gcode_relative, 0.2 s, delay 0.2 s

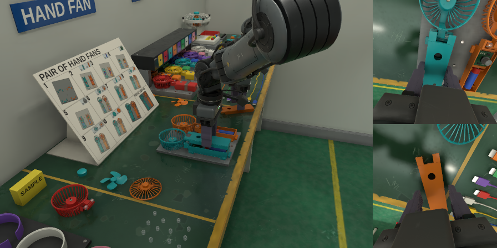R 83 -270 34, 0 0 -100, 51 -86 0, 55. L 113 39 58, 0 0 -100, -2 -100 0, 40. Base. Camera -68 736 524, 29 -81 -50, -94 -33 -2

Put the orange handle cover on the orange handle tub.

T1 G91 G1 X-0.1 Y-0.3 Z-2.4 A0.0 B0.0 C0.0 S30.8
T2 G91 G1 X0.1 Y0.2 Z-4.0 A0.0 B0.0 C0.0 S30.7
